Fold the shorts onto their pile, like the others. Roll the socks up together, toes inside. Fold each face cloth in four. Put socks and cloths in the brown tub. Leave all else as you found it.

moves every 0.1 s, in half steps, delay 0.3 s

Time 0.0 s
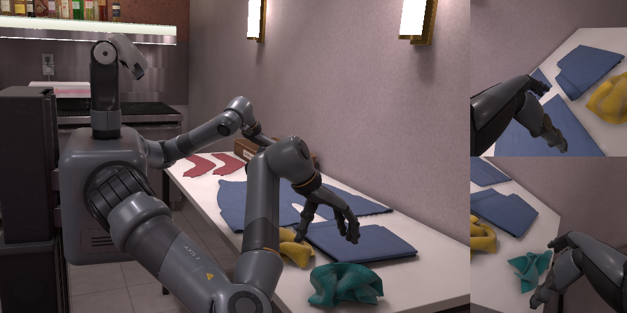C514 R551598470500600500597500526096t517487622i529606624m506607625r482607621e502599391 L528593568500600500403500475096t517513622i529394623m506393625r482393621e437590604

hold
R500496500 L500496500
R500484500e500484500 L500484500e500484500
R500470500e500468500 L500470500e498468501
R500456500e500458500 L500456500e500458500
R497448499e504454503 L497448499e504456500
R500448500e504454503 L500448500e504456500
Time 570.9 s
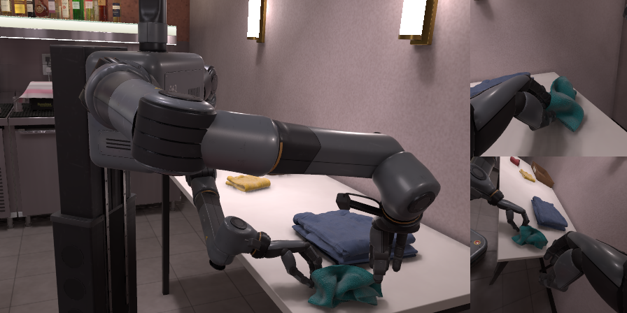C514 R566592423500600500533500594030t517523624i526570625m506570625r485570621e479523376 L548630475556575464420537453006t517463622i525441624m506439624r486440621e474592565

hold
Lt501489496i499507498m500503499
Lt502486495i499510497m500504499r500502500
Lt502486494i499511496
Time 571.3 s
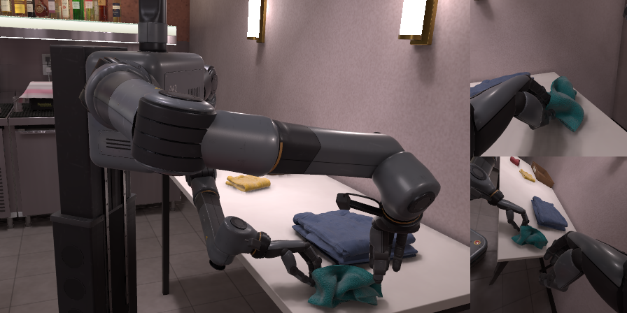C514 R566592423500600500533500594030t517523624i526570625m506570625r485570621e479523376 L548630475556575464420537453002t518460621i524443623m506440624r487443621e474592565

Lt502485494m500504499
Lt503484493i499512495m500504498r500502500
hold
Lm500504498
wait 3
L501484502503502501500
L504470504505504502500
L504462504506504504500
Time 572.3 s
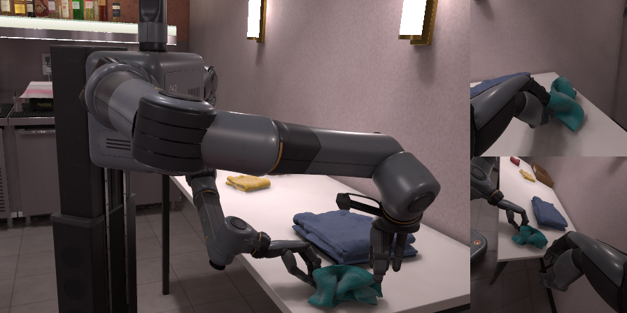C514 R566592423500600500533500594030t517523624i526570625m506570625r485570621e479523376 L548630475556575464420537453000t517457621i524443624m506443623r487447621e474592565

L504460503506504504500e506496508
L505456502508506503500e512496510
L508452503510508502500
L510448502513512503500
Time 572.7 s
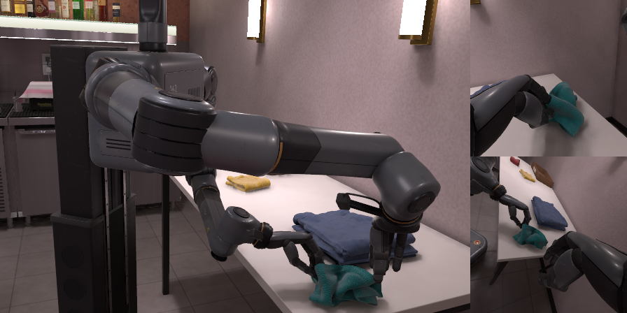C514 R566592423500600500533500594030t517523624i526570625m506570625r485570621e479523376 L549625476554577465418537456000t517457621i524443624m506443623r487447621e474592566

L510442502514516502500
L510436502516516501500
L513432503516516501500e527494509
L512430501516518501500e533494508
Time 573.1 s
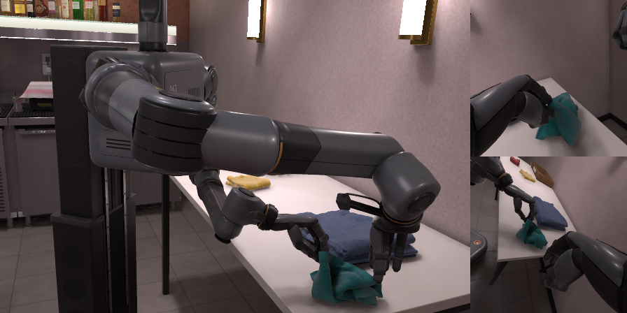C514 R566592423500600500533500594030t517523624i526570625m506570625r485570621e479523376 L551613476549581468414539466000t517457621i524443624m506443623r487447621e476591568

L512430501516518501500e533494503
L514430502516516501500e535496498
L516428501515516499500e538494495
L516430501513516498500e538494496
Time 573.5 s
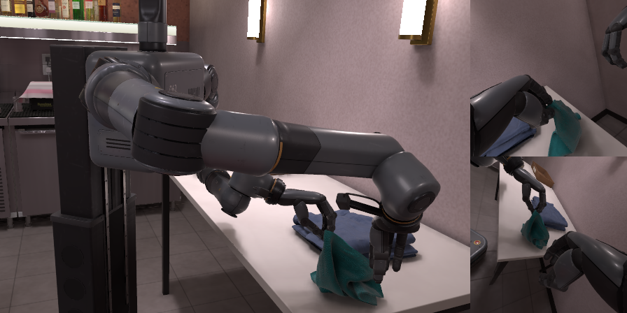C514 R566592423500600500533500594030t517523624i526570625m506570625r485570621e479523376 L553599477545585472411542483000t517457621i524443624m506443623r487447621e482590570

L518432504511516495500e539492498
L520434504508516494500e538490501
L521432503507514492500e539486498
L525432501506514490500e543484496
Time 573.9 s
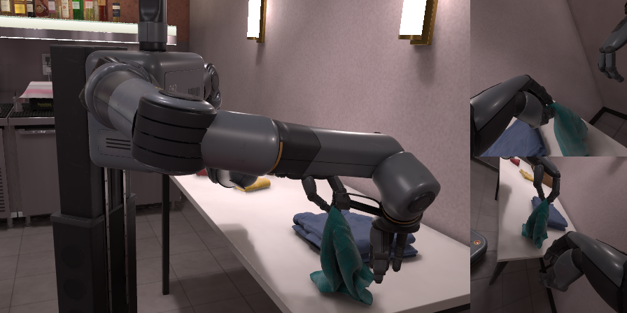C514 R566592423500600500533500594030t517523624i526570625m506570625r485570621e479523376 L556583477543587475410544499000t517457621i524443624m506444623r487447621e490588569

L527432500506514490500e545484495
L529432499507514492500e547482492
L530432498507514492500e549478491
L535432498507516492500
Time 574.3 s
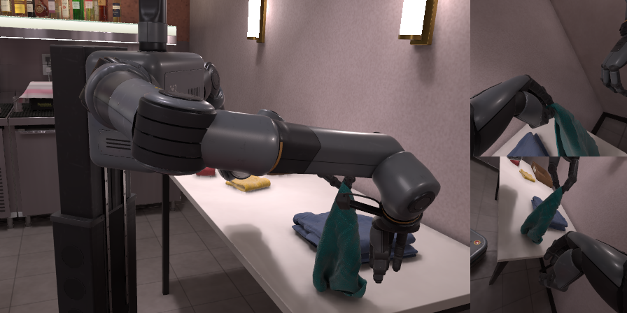C514 R566592423500600500533500594030t517523624i526570625m506570625r485570621e479523376 L561569478545586476414549511000t517457621i524443624m506444623r487447621e499586569

L538432499507516492500
L538430499506514490500
L539432498506514490500
L541432497506514490500
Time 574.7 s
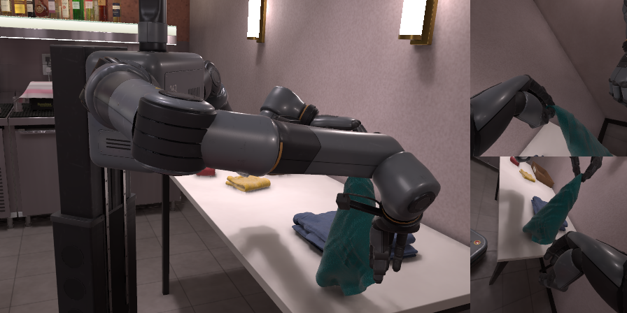C514 R566592423500600500533500594030t517523624i526570625m506570625r485570621e479523376 L569554478548584475419553524000t517457621i524443624m506444623r487447621e509581567

L539436498505514493500
L524458499
L507484501501502497500
L500498500
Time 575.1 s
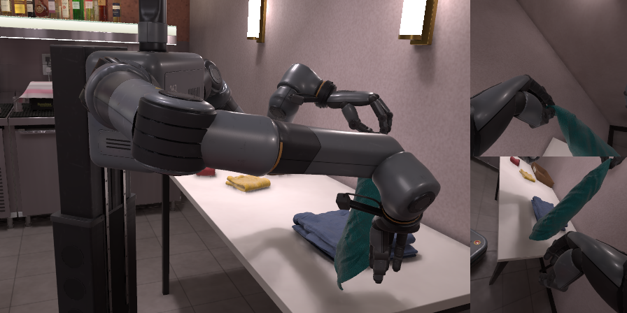C514 R566592423500600500533500594030t517523624i526570625m506570625r485570621e479523376 L576541477551582474425557534000t517457621i524443624m506444623r487447621e520575565

Le501496506
hold
hold
hold
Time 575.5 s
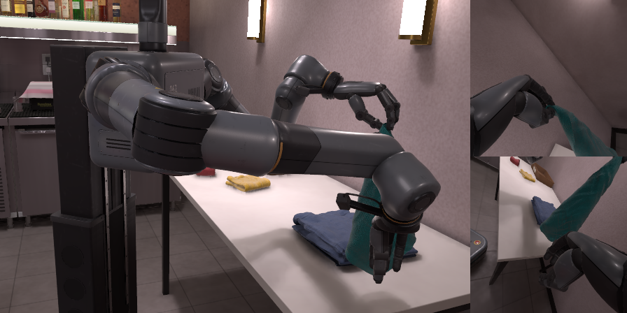C514 R566592423500600500533500594030t517523624i526570625m506570625r485570621e479523376 L579536477551582474427557538000t517457621i524443624m506444623r487447621e523572564

hold
hold
hold
hold
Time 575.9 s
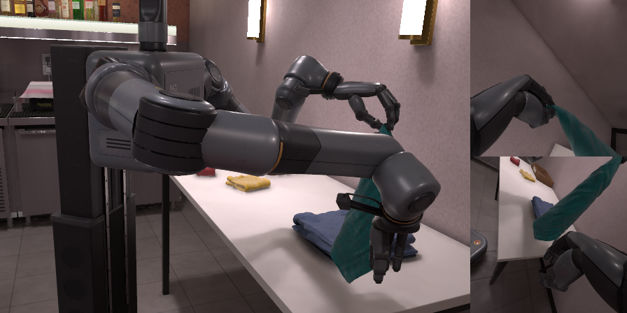C514 R566592423500600500533500594030t517523624i526570625m506570625r485570621e479523376 L580536477551582474427558537000t517457621i524443624m506444623r487447621e523571565

hold
hold
hold
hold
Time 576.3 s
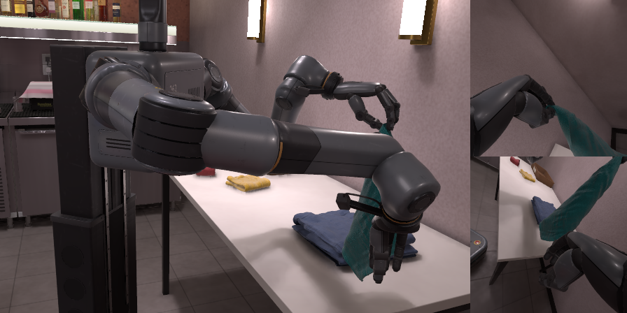C514 R566592423500600500533500594030t517523624i526570625m506570625r485570621e479523376 L579536477551582474427558537000t517457621i524443624m506444623r487447621e523571565

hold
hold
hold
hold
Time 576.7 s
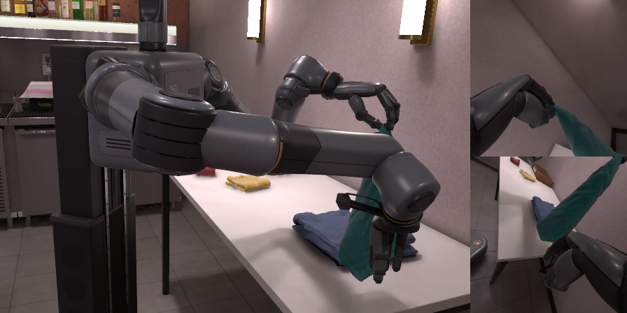C514 R566592423500600500533500594030t517523624i526570625m506570625r485570621e479523376 L579536477551582474427558537000t517457621i524443624m506444623r487447621e523571565

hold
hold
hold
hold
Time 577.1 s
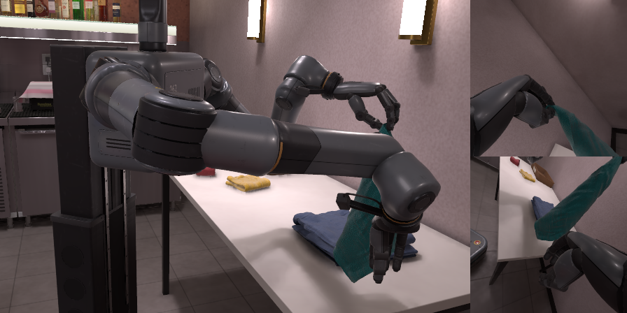C514 R566592423500600500533500594030t517523624i526570625m506570625r485570621e479523376 L579536477551582474427558537000t517457621i524443624m506444623r487447621e523571565

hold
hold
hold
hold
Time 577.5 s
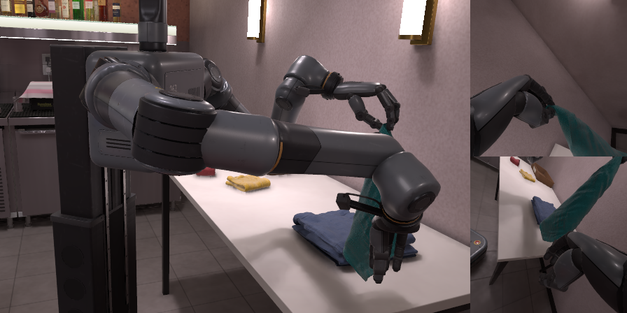C514 R566592423500600500533500594030t517523624i526570625m506570625r485570621e479523376 L579536477551582474427558537000t517457621i524443624m506444623r487447621e523571565

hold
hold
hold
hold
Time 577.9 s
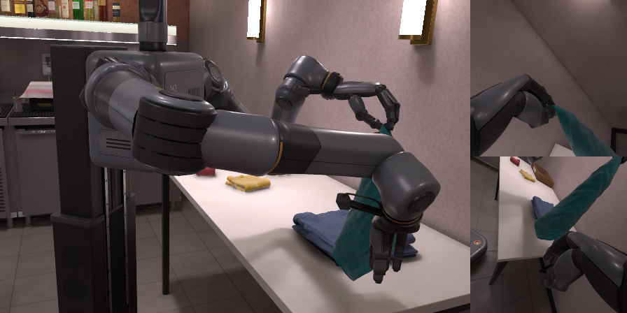C514 R566592423500600500533500594030t517523624i526570625m506570625r485570621e479523376 L579536477551582474427558537000t517457621i524443624m506444623r487447621e523571565

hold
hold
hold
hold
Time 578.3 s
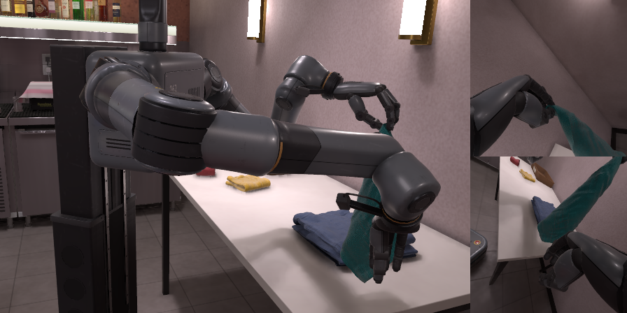C514 R566592423500600500533500594030t517523624i526570625m506570625r485570621e479523376 L579536477551582474427558537000t517457621i524443624m506444623r487447621e523571565

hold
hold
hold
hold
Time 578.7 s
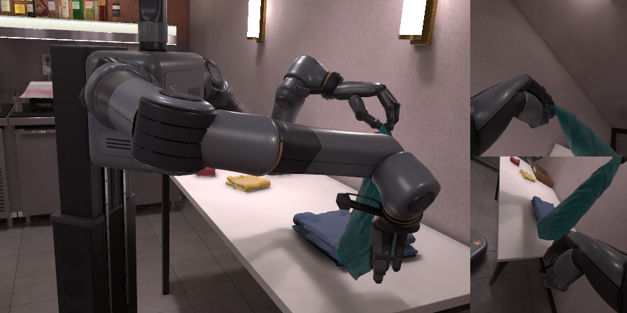C514 R566592423500600500533500594030t517523624i526570625m506570625r485570621e479523376 L579536477551582474427558537000t517457621i524443624m506444623r487447621e523571565

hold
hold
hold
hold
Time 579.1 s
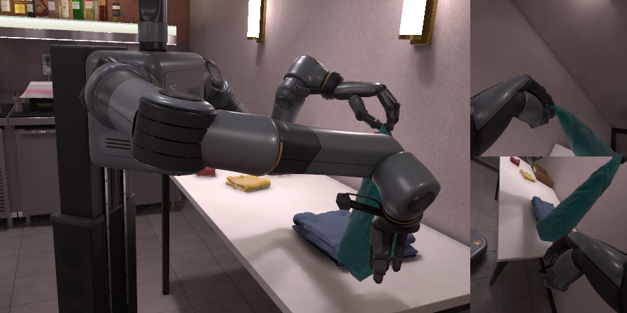C514 R566592423500600500533500594030t517523624i526570625m506570625r485570621e479523376 L579536477551582474427558537000t517457621i524443624m506444623r487447621e523571565

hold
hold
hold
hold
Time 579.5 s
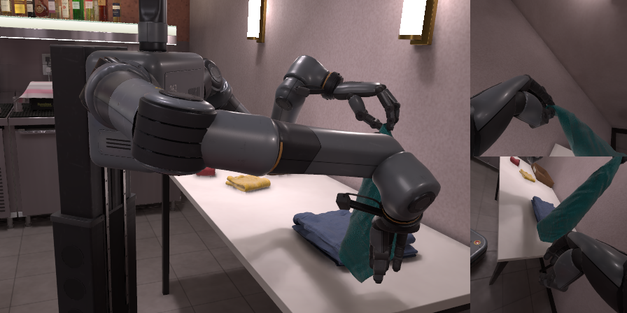C514 R566592423500600500533500594030t517523624i526570625m506570625r485570621e479523376 L579536477551582474427558537000t517457621i524443624m506444623r487447621e523571565

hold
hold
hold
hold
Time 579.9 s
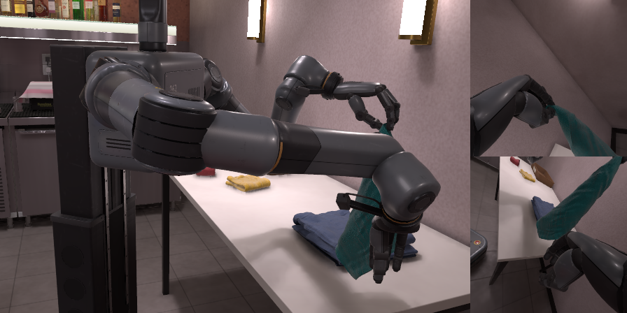C514 R566592423500600500533500594030t517523624i526570625m506570625r485570621e479523376 L579536477551582474427558537000t517457621i524443624m506444623r487447621e523571565

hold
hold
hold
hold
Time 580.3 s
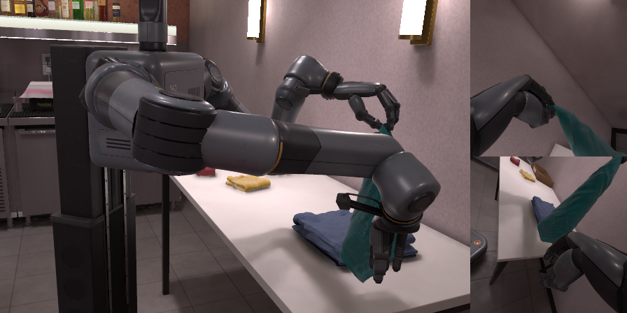C514 R566592423500600500533500594030t517523624i526570625m506570625r485570621e479523376 L579536477551582474427558537000t517457621i524443624m506444623r487447621e523571565

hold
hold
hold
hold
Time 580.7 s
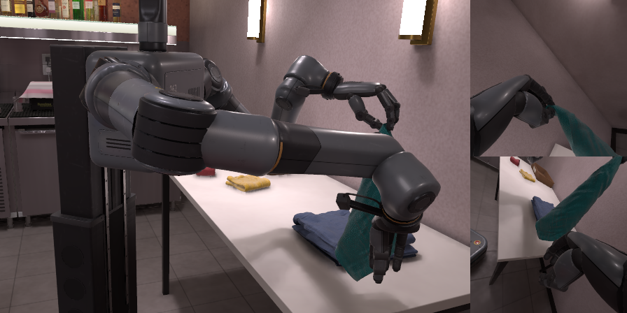C514 R566592423500600500533500594030t517523624i526570625m506570625r485570621e479523376 L579536477551582474427558537000t517457621i524443624m506444623r487447621e523571565

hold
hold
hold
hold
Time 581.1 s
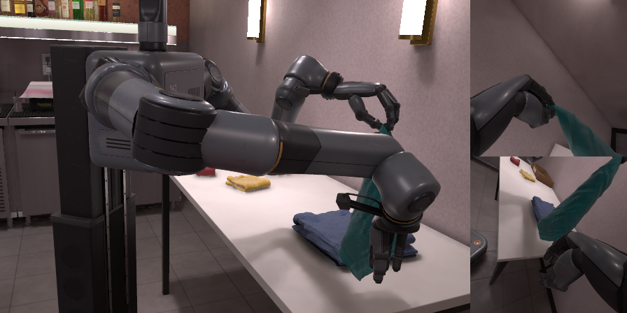C514 R566592423500600500533500594030t517523624i526570625m506570625r485570621e479523376 L579536477551582474427558537000t517457621i524443624m506444623r487447621e523571565

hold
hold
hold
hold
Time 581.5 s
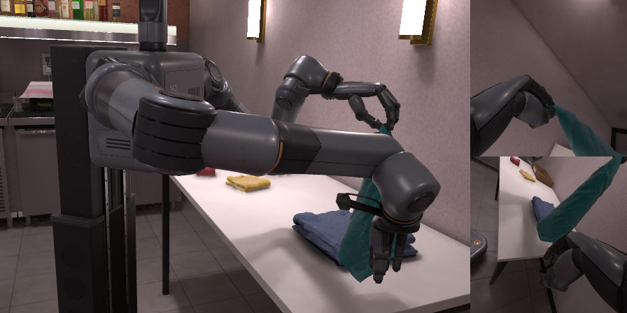C514 R566592423500600500533500594030t517523624i526570625m506570625r485570621e479523376 L579536477551582474427558537000t517457621i524443624m506444623r487447621e523571565

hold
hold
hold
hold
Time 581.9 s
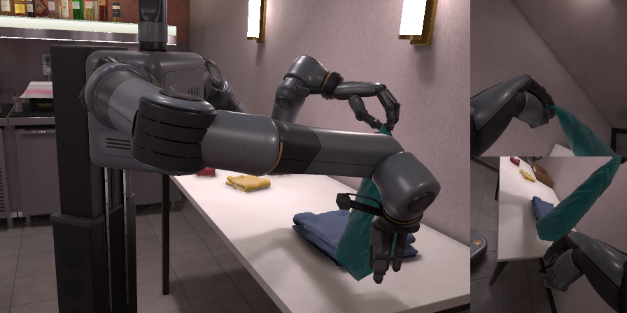C514 R566592423500600500533500594030t517523624i526570625m506570625r485570621e479523376 L579536477551582474427558537000t517457621i524443624m506444623r487447621e523571565

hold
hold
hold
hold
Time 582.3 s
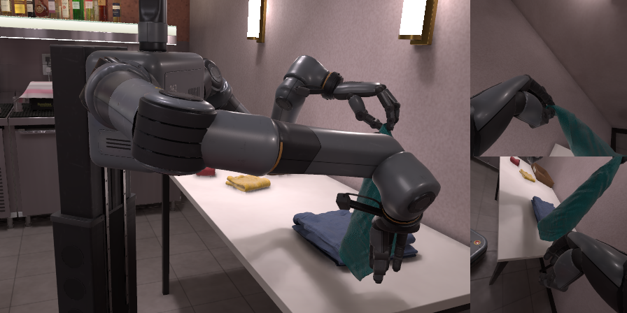C514 R566592423500600500533500594030t517523624i526570625m506570625r485570621e479523376 L579536477551582474427558537000t517457621i524443624m506444623r487447621e523571565

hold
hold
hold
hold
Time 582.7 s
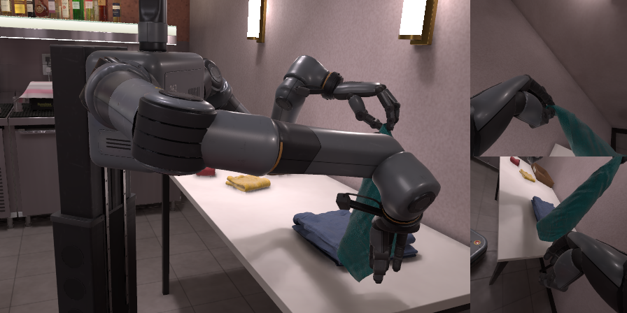C514 R566592423500600500533500594030t517523624i526570625m506570625r485570621e479523376 L579536477551582474427558537000t517457621i524443624m506444623r487447621e523571565

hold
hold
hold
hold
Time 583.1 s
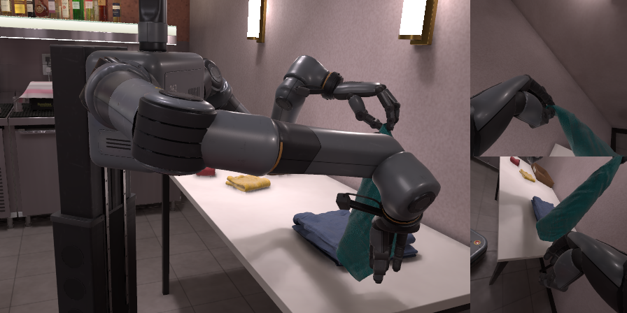C514 R566592423500600500533500594030t517523624i526570625m506570625r485570621e479523376 L579536477551582474427558537000t517457621i524443624m506444623r487447621e523571565

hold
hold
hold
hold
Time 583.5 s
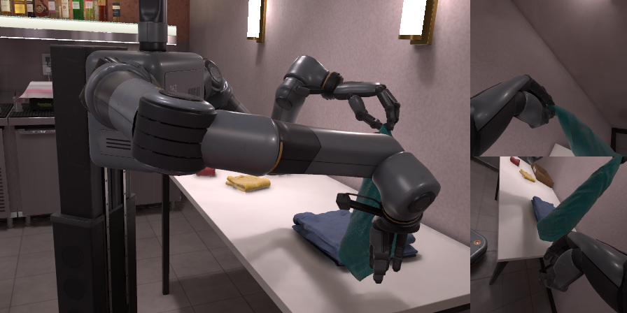C514 R566592423500600500533500594030t517523624i526570625m506570625r485570621e479523376 L579536477551582474427558537000t517457621i524443624m506444623r487447621e523571565

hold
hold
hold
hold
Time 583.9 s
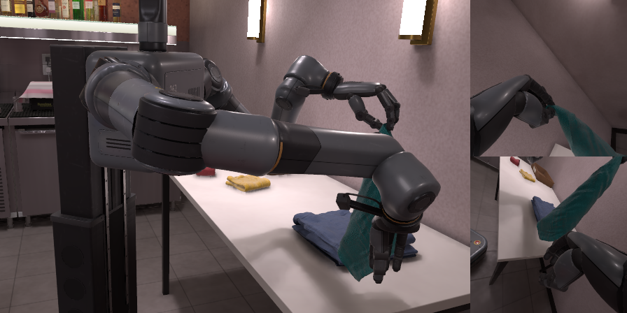C514 R566592423500600500533500594030t517523624i526570625m506570625r485570621e479523376 L579536477551582474427558537000t517457621i524443624m506444623r487447621e523571565

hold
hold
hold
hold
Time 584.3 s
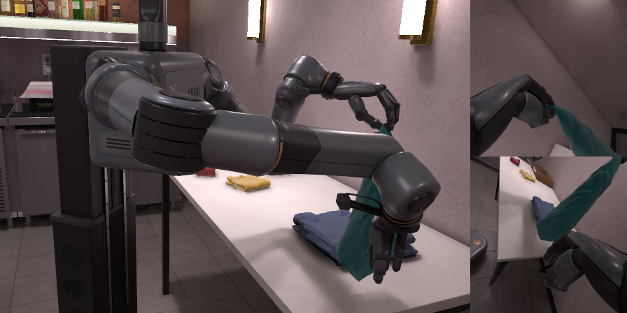C514 R566592423500600500533500594030t517523624i526570625m506570625r485570621e479523376 L579536477551582474427558537000t517457621i524443624m506444623r487447621e523571565

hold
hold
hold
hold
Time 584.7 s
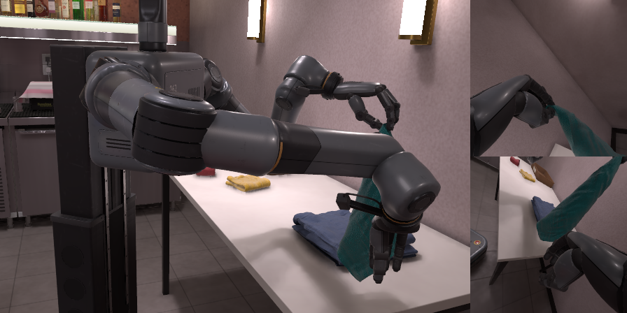C514 R566592423500600500533500594030t517523624i526570625m506570625r485570621e479523376 L579536477551582474427558537000t517457621i524443624m506444623r487447621e523571565

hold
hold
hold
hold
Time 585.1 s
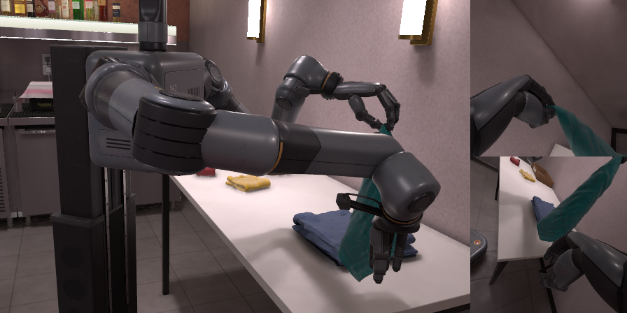C514 R566592423500600500533500594030t517523624i526570625m506570625r485570621e479523376 L579536477551582474427558537000t517457621i524443624m506444623r487447621e523571565

L495500498500508500500
L489498496500516500500
L487498497500520500500
L486498498501520502500
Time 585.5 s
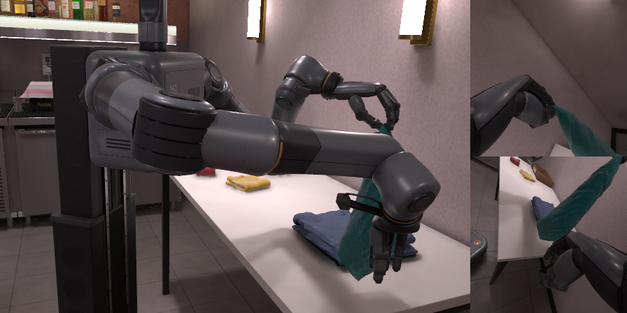C514 R566592423500600500533500594030t517523624i526570625m506570625r485570621e479523376 L579536477551582474427558537000t517457621i524443624m506444623r487447621e523571565

L487498496501518502500
L487498496498518501500
L487498496498520501500
L487498497500524500500
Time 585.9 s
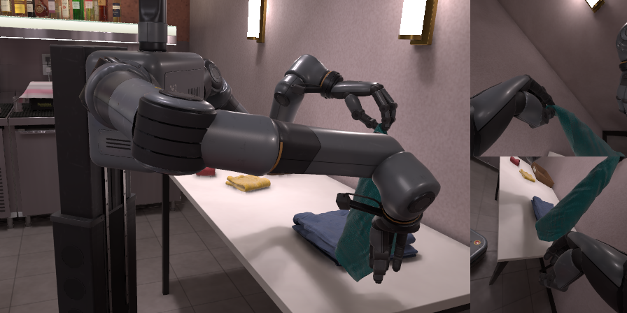C514 R566592423500600500533500594030t517523624i526570625m506570625r485570621e479523376 L576536476546582467433557548000t517457621i524443624m506444623r487447621e522571568

L487498497500526500500
L487500497500526500500
L487500496500524500500
L487498496500524500500
